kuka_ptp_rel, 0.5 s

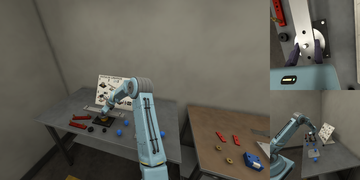R joints 32 44 25 92 20 30 97, 689 -87 92, 49 35 -80, 58 -81 -1, 40. Torso joints 501. Base. Camera 12 129 664, 68 -54 -50, -62 -79 0

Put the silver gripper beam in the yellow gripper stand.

PTP_REL {A1 -0.30, A2 0.08, A3 -0.17, A4 0.19, A5 0.20, A6 -0.82, A7 0.18}
GRIP(54.9)
